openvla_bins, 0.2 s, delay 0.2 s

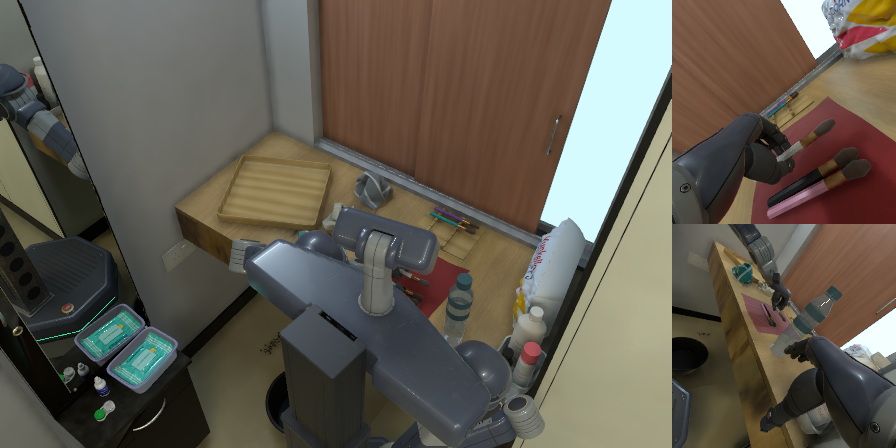R 342 394 1470, -5 45 89, -20 -88 43, 96, tips 15 -12 123, 21 106 124, 4 106 125, -13 107 122, -28 104 102. L 199 142 1789, 27 44 85, -60 77 -21, 10, tips 15 -35 124, 21 -60 125, 4 -60 125, -13 -58 122, -28 -57 109. Base. Camera 2235, -1 -70 -72

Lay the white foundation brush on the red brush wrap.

128 128 128 128 128 128 255 128 128 128 128 128 128 128 128 128 128 128 128 128 128 128 120 139 125 128 128 128 0 128 128 128 128 128 128 128 128 128 128 128 128 128 128 128 128 128 128
